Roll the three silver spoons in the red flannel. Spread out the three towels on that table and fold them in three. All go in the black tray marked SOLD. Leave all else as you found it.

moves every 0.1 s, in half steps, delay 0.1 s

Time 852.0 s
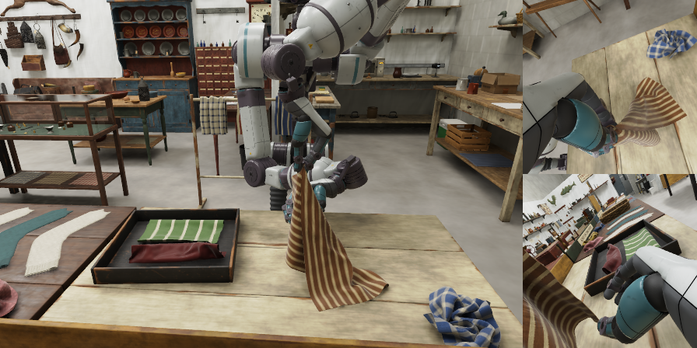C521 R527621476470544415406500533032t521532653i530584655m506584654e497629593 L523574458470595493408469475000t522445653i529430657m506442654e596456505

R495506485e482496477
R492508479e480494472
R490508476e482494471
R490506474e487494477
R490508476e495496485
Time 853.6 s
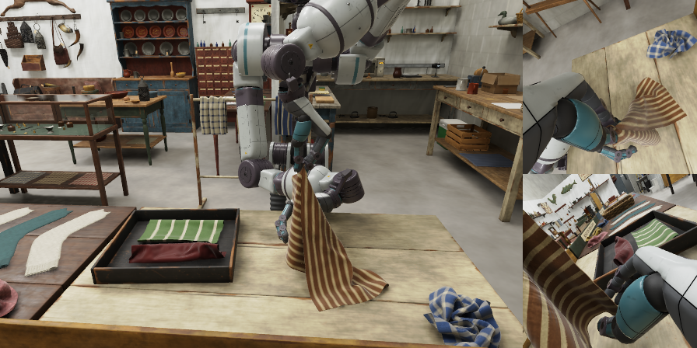C521 R521626461470544415406500533032t521532653i530584655m506584654e493626581 L523574458470595493408469475000t522445653i529430657m506442654e596456505

R496494502t500506500i500494500m500495500
hold
Rt500505500i500494500m500495500
Rt500505500i500494500m500495500
Rt500505500i500494500m500495500
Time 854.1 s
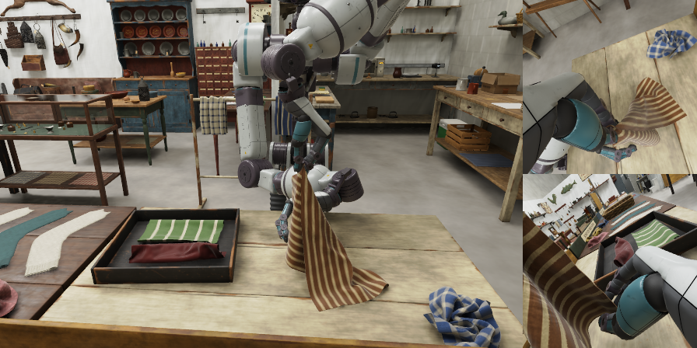C521 R521626461470544415406500533019t521538653i530577655m506579654e492627581 L523574458470595493408469475000t522445653i529430657m506442654e596456505

Rt500505500i500494500m500495500
Rt500505500i500494500m500495500
Rt500505500i500494500m500495500
Rt500505500i500493500m500495500
Rt500505500m500495500
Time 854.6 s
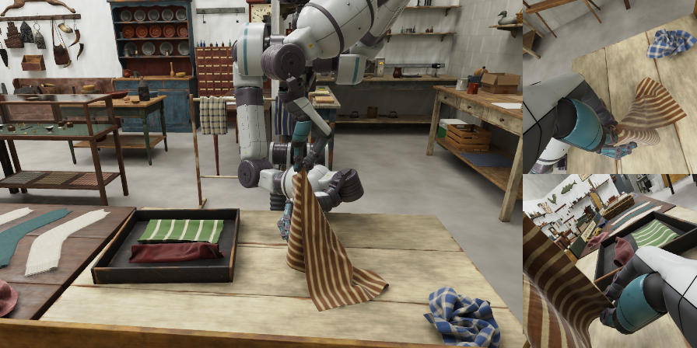C521 R521626461470544415406500533003t522546654i530568655m506571654e492627581 L523574458470595493408469475000t522445653i529430657m506442654e596456505

Rt500505500i500493499m500495500
Rt500506499m500495500
Rt500508499m500495500
Rt500504499i500496499m500495500
Rt500509498i500493498m500498499
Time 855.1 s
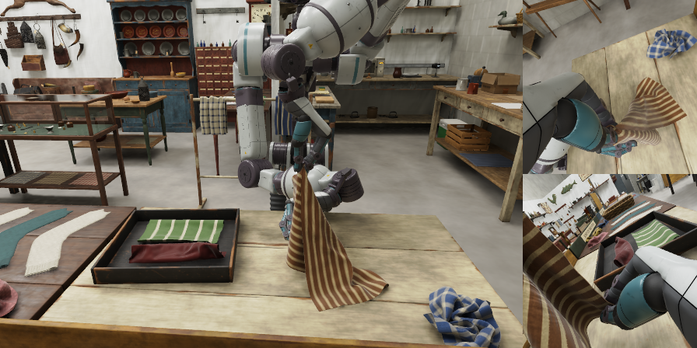C521 R521626461470544415406500533000t521547655i530565656m506565655e492627581 L523574458470595493408469475000t522445653i529430657m506442654e596456505

Rt502519494i499487495m500495497
Rt503527490i498482493m501493496
Rt503530488i498481492m501492495
Rm501493496
hold
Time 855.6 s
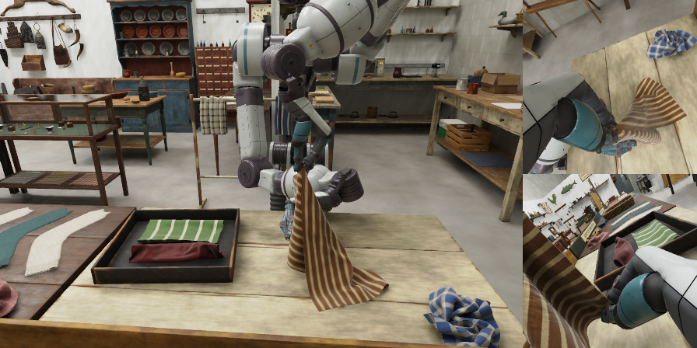C521 R521626461470544415406500533000t520548654i526564655m506563654e492627581 L523574458470595493408469475000t522445653i529430657m506442654e596456505

hold
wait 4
R496496500501496502500 L504498498498502501500
R491490500503492505500 L509498496499504503500e521506498
R486480498506488508500 L517494489499504507500e542516495
R480474496511482513500 L523494484500506509500e554518496
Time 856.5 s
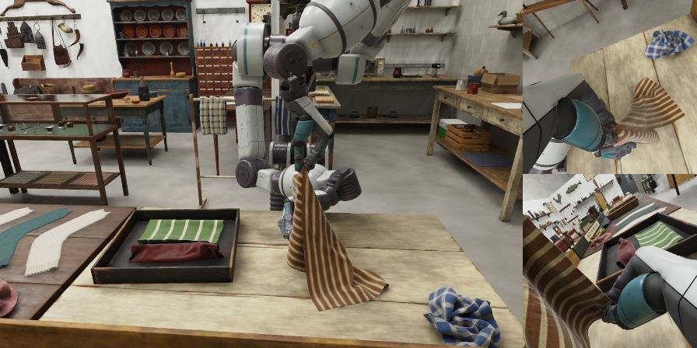C521 R520624461472545415404497529000t519548654i526565655m506564654e490627582 L524574457469595493408468477000t522445653i529430657m506441654e598456504

R478466495512478516500 L530492479499508512500e558514501
R476462496513474518500 L533492477499508512500
R476454492514472520500 L533486477497510512500
R477456493515472522500e424486486 L536490478499510512500
R481456494514472520500 L535490476500508513500
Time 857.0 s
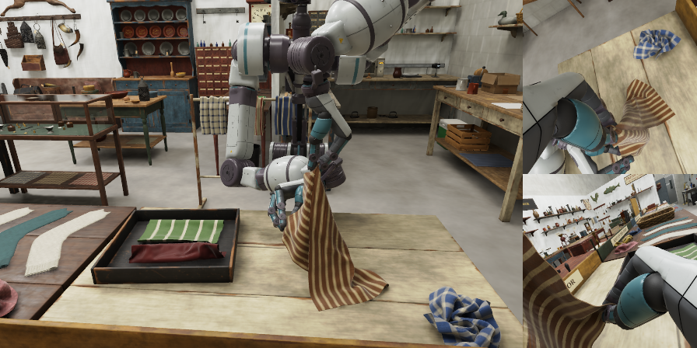C521 R514614460484552416403479506000t519548654i526564655m506564654e475626581 L532571451458591495411458485000t522445653i529430657m506441654e614459505

R487456491514472520500 L536488474499508512500
R494456487513474518500 L537490475498508510500
R499452485513474518500e453478472 L535488476498508510500
R502450481514474520500e454472465 L537486475498508510500
R503448479514472520500e456470459 L541482474498506510500
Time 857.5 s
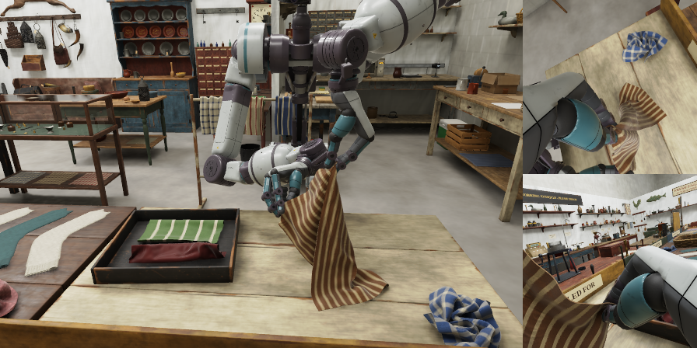C521 R513602457493562421410462478000t519548654i526564655m506564654e459621575 L542568445449586498414449492000t522445653i529429657m506441654e628463507

R506446475514472520500e459468457 L540482472498506510500
R509444473514470520500e462464454 L541484471498508510500
R510438471514470520500e467460450 L541478469498508510500e545522511
R510442471516472519500e471458450 L541480471500506509500e548536508
R512444470515474517500e477456449 L540482472500504509500
